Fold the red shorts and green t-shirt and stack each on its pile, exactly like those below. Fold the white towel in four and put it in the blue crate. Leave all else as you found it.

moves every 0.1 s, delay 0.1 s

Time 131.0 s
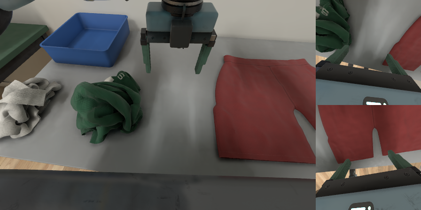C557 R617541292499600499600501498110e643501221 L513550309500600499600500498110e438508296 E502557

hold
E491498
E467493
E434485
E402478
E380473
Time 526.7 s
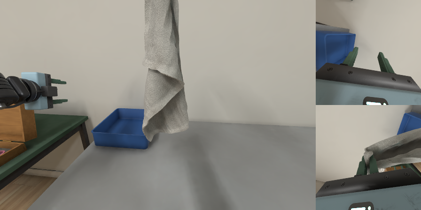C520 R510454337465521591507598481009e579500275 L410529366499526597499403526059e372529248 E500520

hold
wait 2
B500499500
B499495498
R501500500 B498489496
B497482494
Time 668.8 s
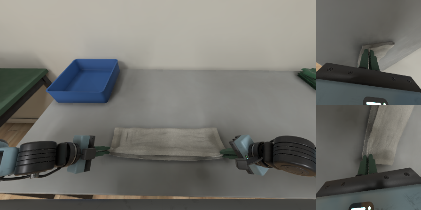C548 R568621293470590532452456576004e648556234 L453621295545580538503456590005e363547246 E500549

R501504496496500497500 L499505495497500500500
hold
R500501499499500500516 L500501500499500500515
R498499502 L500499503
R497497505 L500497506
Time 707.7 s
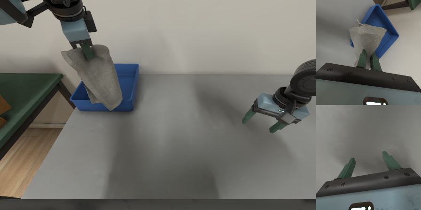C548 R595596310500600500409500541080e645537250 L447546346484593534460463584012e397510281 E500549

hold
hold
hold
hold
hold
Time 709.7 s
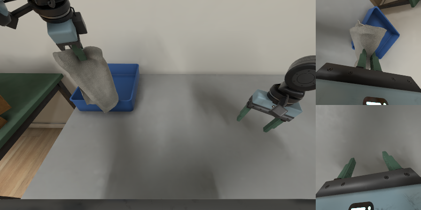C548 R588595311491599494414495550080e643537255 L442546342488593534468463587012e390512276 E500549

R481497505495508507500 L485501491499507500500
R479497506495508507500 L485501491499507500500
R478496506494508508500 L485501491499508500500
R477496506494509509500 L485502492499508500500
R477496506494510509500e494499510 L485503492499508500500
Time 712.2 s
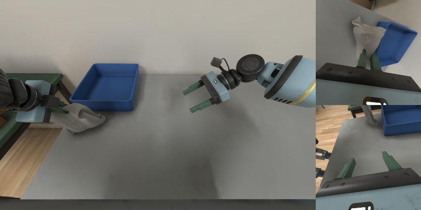C548 R529583329418556488486500599080e626546278 L420585317499588547499453588012e362536242 E500549

R498500500500501501500 L500501499
hold
R501500500
hold
L500500500
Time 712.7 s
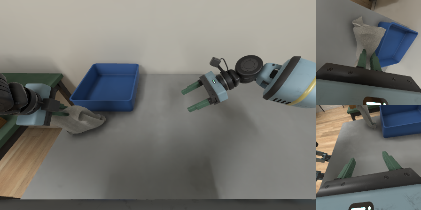C548 R529583329418556489486500599080e626547277 L420585317499588547499453588012e362536241 E500549

hold
hold
hold
hold
hold
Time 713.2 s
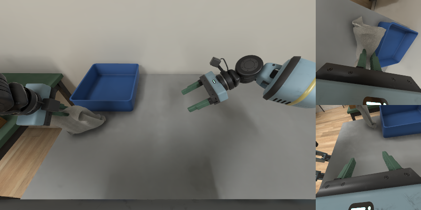C548 R529583329418556489486500599080e626547277 L420585317499588547499453588012e362536242 E500549

hold
hold
hold
hold
B494500500
B483500500
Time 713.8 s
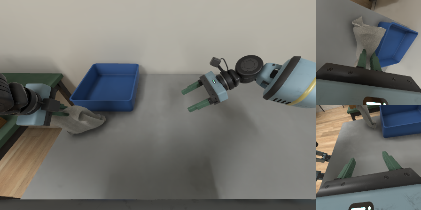C548 R529583329418556489486500599080e626547277 L420585317499588547499453588012e362536242 E500549

B470500501
B459500501
B450499501
B443499501
B439500501
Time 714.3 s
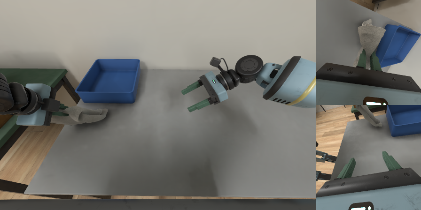C549 R529583329418556489486500599080e626546277 L420585317499588547499453588012e362536241 E500549

R500499499 B438500501
B439500501
B444500500
B451500500
B460500501
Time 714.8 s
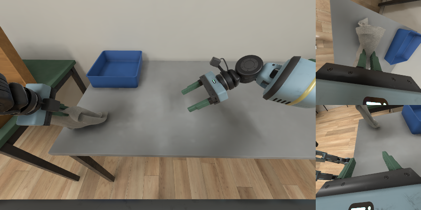C548 R529583329418556489486500599080e626547278 L420585317499588547499453588012e362536242 E500549

B470500501
B482500500
hold
hold
hold
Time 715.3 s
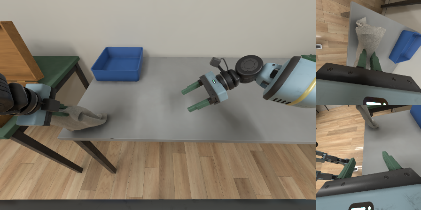C548 R529583329418556489486500599080e626547278 L420585317499588547499453588012e362536242 E500549

hold
hold
hold
hold
hold
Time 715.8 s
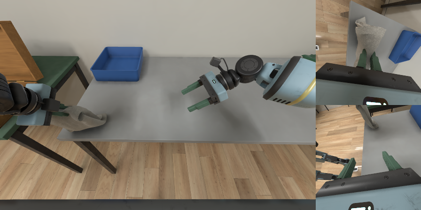C548 R529583329418556489486500599080e626547278 L420585317499588547499453588012e362536242 E500549

hold
hold
hold
hold
L500495502500500500500
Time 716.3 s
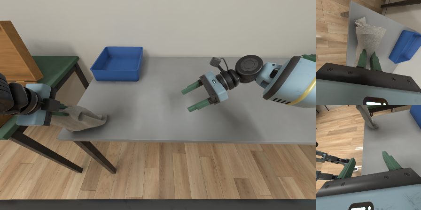C548 R529583329418556489486500599080e626546277 L420585317499588547499453588012e362536242 E500549

L500490503
L500487504499500500500
L500486506
L500486507499500500500
L500485508498501500500
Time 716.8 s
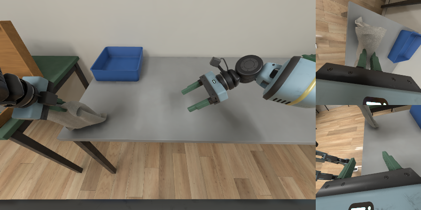C548 R529583329418556489486500599080e626546277 L421579319499589545498455589012e363534244 E500549

L500485509
L500485510499500500500
L500485510498500500500
L500485512
L500485514498500501500
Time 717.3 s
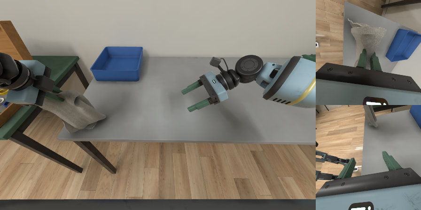C548 R529583329418556489486500599080e626546277 L420572324500591542499458591012e365532248 E500549

L500485515
L500485517498500500500
L500486519
L500487521499500500500e511488515
L500489522499501500500e511489515
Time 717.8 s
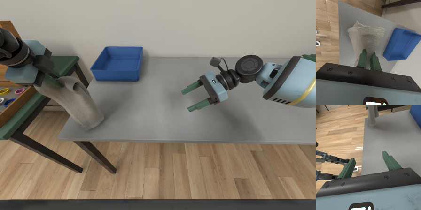C548 R529583329418556489486500599080e626546277 L420564333500592539499461592012e369528256 E500549

L500494525499501500500
L500500528499500500500
L500505528
L501507525
L500513514
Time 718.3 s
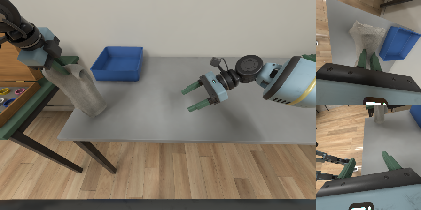C548 R529583329418556489486500599080e626546277 L420562348500593537499463593012e377525267 E500549

L500518502
L500523494
L500525491
L500523489501500500500
L500520487502500500500
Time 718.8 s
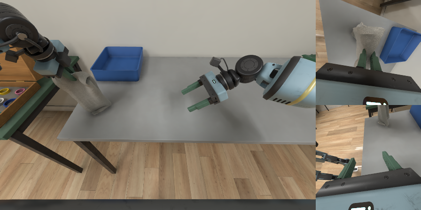C548 R529583329418556489486500599080e626546277 L420572349500593538499462593012e375529266 E500549

L500519486502500500500
L500517486502501500500
L500517487502501500500
L500517487503500500500e493504489
L500517487
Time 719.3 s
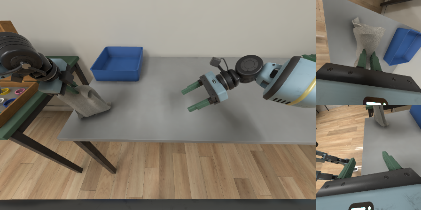C548 R529583329418556489486500599080e626546277 L420583341500591542499458591012e370534260 E500549

L500515488502500500500
L500515489
L500516490501500500500
L500515490502500500500
L500514490
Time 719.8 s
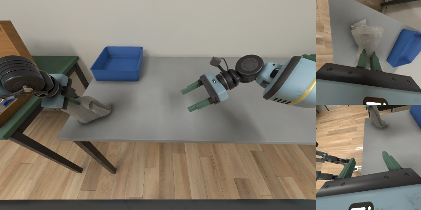C548 R529582329418556489486500599080e626546277 L420592335499590544499456590012e367537255 E500549

L500513491
L500513492501501500500
L500511493
L500509494501500500500
L500505496
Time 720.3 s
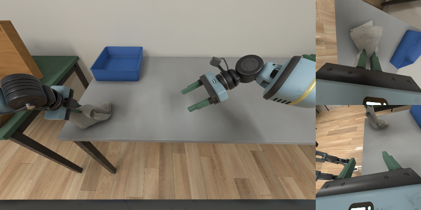C548 R529583329418556489486500599080e626546277 L420599330500589546499454589012e366539251 E500549

L500501499501500500500
hold
hold
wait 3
L500498496500500500500
L500495492499500500500
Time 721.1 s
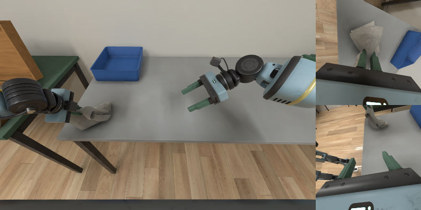C548 R529583329418556489486500599080e626546277 L420600329500588547499453588012e365540251 E500549

L500493490498500500500
L500492489497500500500
L500491488497500500500
L500491488497500501500
L500490487497500501500
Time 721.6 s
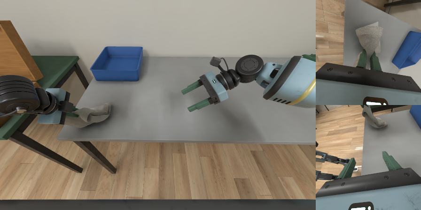C548 R529583329418556489486500599080e626546277 L421596323500591542499458591012e364539248 E500549

L500489487497500500500
L499489486496501500500
L500489485496501500500
L500488486496500500500
L500487485495500500500e499493496
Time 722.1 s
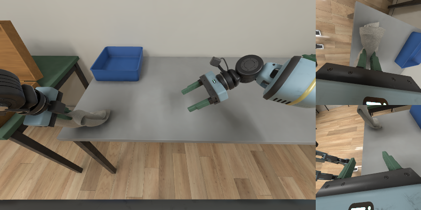C548 R529583329418556489486500599080e626546277 L421590316500593537499463593012e363537244 E500549

L500485485495500500500e499492496
L500484485494500500500
L500483485494500500500
L500480485494500500500
L500480485493500500500
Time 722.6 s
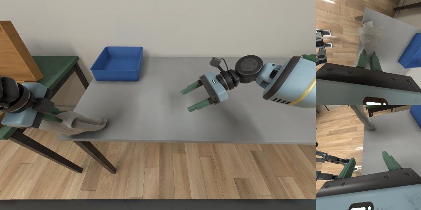C548 R529583329418556489486500599080e626547277 L421581307500596528499472596012e362534242 E500549

L500481485493500500500
L500484485494500500500
L500488485493500500500
L500495485492500500500
L500501485492500500500
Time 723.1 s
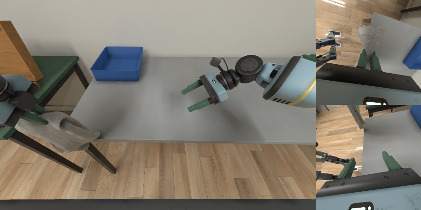C548 R529583329418556489486500599080e626546277 L421573299500599517499483599012e362532242 E500549

L500508486491500500500
L500515489491500500500
L500520494493500500500
L500523498496500500500
L500526501497500500500
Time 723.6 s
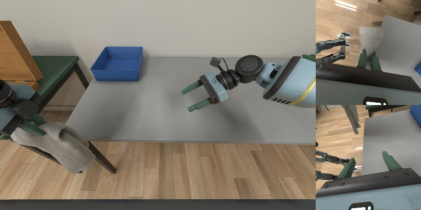C548 R529583329418556489486500599080e626546277 L421578293500600502499498600012e362533242 E500549

L500528502497500500500e500504503
L500528502497500500500e501503504
L500527503498500500500
L500525504497500500500
L500522505497500500500
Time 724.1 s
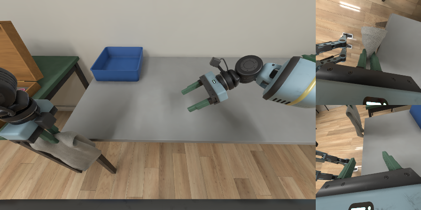C548 R529583329418556489486500599080e626547277 L421594294500600497499503600012e363536244 E500549

L500520508496500500500
L501519511496500500500
L501517514496500500500
L500515515496500500500
L500512515496500500500
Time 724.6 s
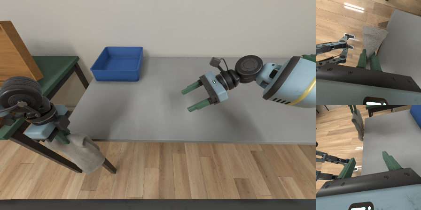C548 R529583329418556489486500599080e626547277 L421606300500599490499510599012e366540253 E500549

L500510515496500500500
L500508515496500500500e508499515
L500507515496500500500
L500505515497500500500
L500504515497500500500
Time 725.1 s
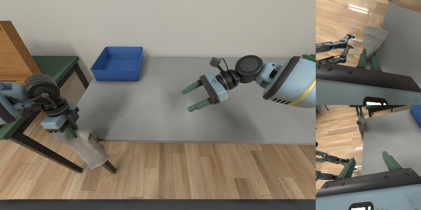C548 R529583329418556489486500599080e626547277 L421610307500599483499517599012e370540260 E500549

L500504515497500500500
L501503515497500500500
L501502514498500500500
L500501513498500500500
L499501513498500500500
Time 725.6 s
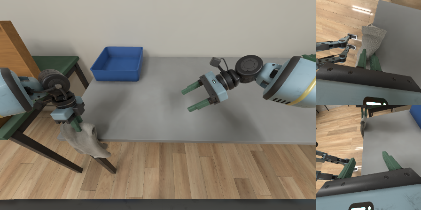C548 R529583329418556489486500599080e626546277 L421613316501598478499522598012e376541269 E500549

L500501511498500500500
L500500506
L500500502
hold
hold
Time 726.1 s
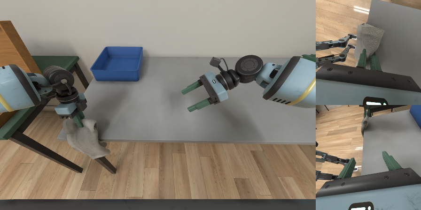C548 R529583329418556489486500599080e626547277 L420613320501597476499524597012e378542271 E500549

hold
hold
hold
hold
hold
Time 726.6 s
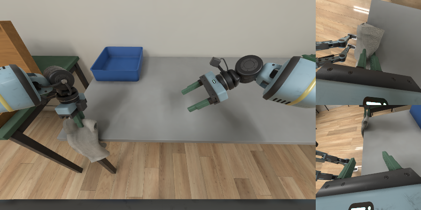C548 R529583329418556489486500599080e626547277 L420613320501597476499524597012e378542271 E500549

L500499500499500500500
hold
hold
hold
hold
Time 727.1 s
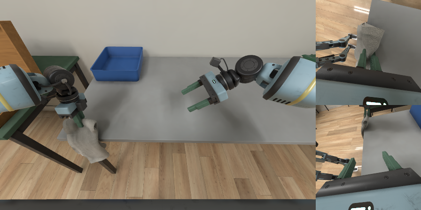C548 R529583329418556489486500599080e626547277 L420613320501597476499524597012e378542271 E500549

hold
hold
hold
hold
hold
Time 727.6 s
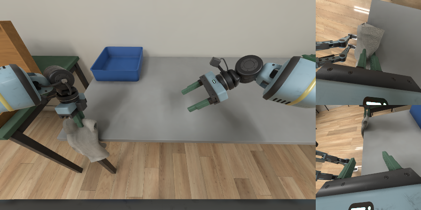C548 R529583329418556489486500599080e626547277 L420613320501597476499524597012e378542271 E500549

hold
hold
hold
hold
hold
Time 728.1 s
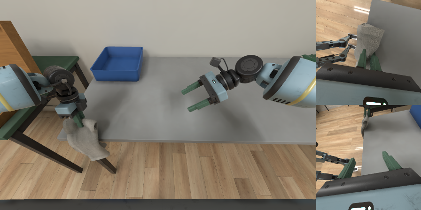C548 R529583329418556489486500599080e626547277 L420613320501597476499524597012e378542271 E500549

hold
hold
hold
hold
hold
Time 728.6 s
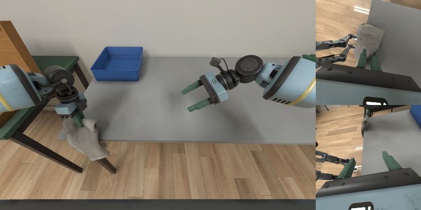C548 R529583329418556489486500599080e626547277 L420613320501597476499524597012e378542271 E500549

hold
hold
hold
hold
hold
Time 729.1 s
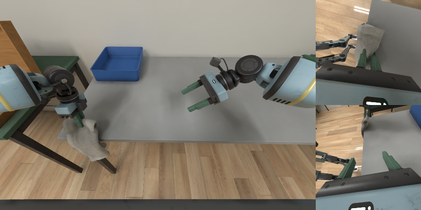C548 R529583329418556489486500599080e626547277 L420613320501597476499524597012e378542271 E500549

L500501504
L500501507499500500500
L500502510498500500500
L500502511498500500500
L500502513498500500500
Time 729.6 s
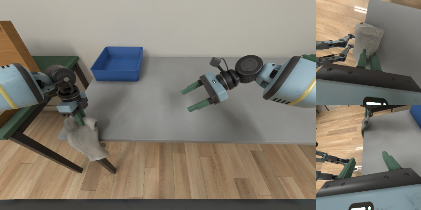C548 R529583329418556489486500599080e626547277 L420613323501597474499526597012e381543275 E500549

L500501514498500500500
L501502515497500500500
L501502515497500501500
L500503516498500501500
L500503516498500500500
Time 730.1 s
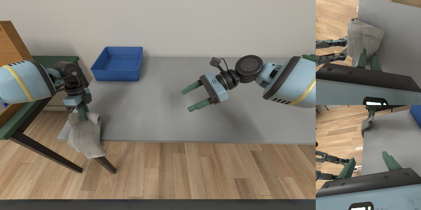C548 R529583329418556489486500599080e626547277 L421614331500595470499530595012e387544280 E500549

L500502516497500500500
L500502516497500500500
L500503515498500500500
L500503513498500500500
L500502512498500500500
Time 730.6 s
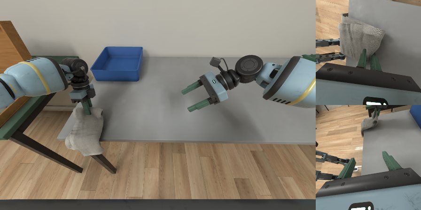C548 R529583329418556489486500599080e626546277 L420616340501594466499534594012e399547288 E500549

L500501512498500501500
L500501510498500501500
L500502508
L499501504499500500500
hold
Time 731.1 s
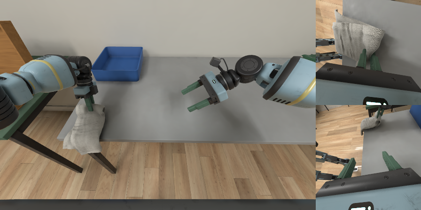C548 R529583329418556489486500599080e626546277 L420617345500593463499537593012e406548292 E500549

L500500500
hold
hold
hold
hold
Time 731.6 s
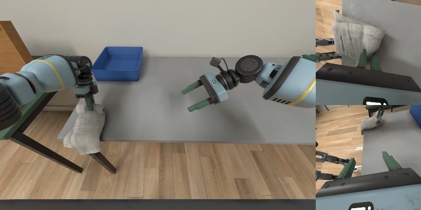C548 R529583329418556489486500599080e626547277 L420617346500593463499537593012e407549292 E500549

hold
hold
hold
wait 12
L500500503501500500500
L500500506502500500500
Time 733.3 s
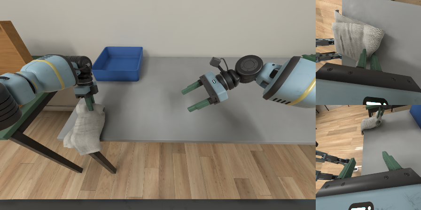C548 R529583329418556489486500599080e626547277 L420617346500593463499537593012e407549292 E500549

L500500508503500500500
L500501509505500500500
L500501511506500500500
L500501511506500500500
L501501511506500500500
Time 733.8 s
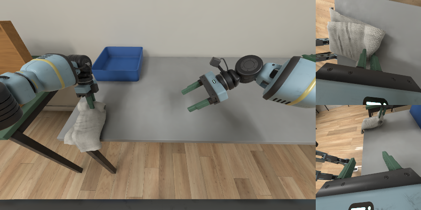C548 R529583329418556489486500599080e626547277 L420617350500595470499530595012e407548293 E500549

L500501511505500500500
L500501509505500500500
L500501507504500500500
L499500504503500500500
L500500502501500500510
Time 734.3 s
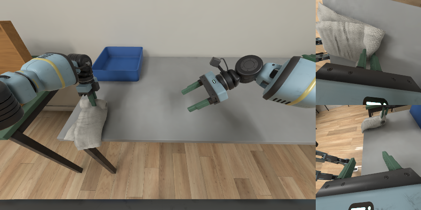C548 R529583329418556489486500599080e626547277 L420618355500598478499522598012e408548293 E500549

L500499501501500500508
L501498501502500500520
L500497501503500500500
L500497501503500500534
L499496502504500500500e491493497
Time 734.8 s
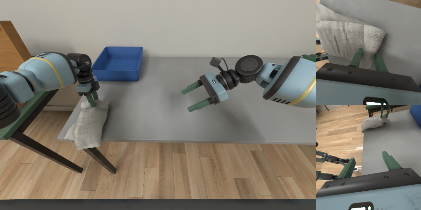C548 R529583329418556489486500599080e626547277 L420617356500598482499518598046e405547292 E500549

L499495504506500500530e488491494
L500495503507500500500
L500493503507500499511
L500491500506500499500
L500486497505500498505
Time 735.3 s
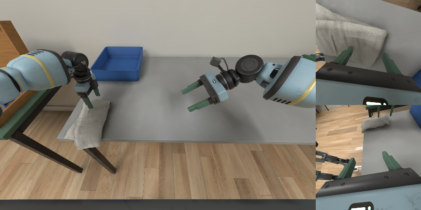C548 R529583329418556489486500599080e626546277 L420614357500600492499508600087e400544289 E500549

L500482494505500498500
L500479493506500498505
L500478493507500497500
L500478494506500497503
L500481495505500497500
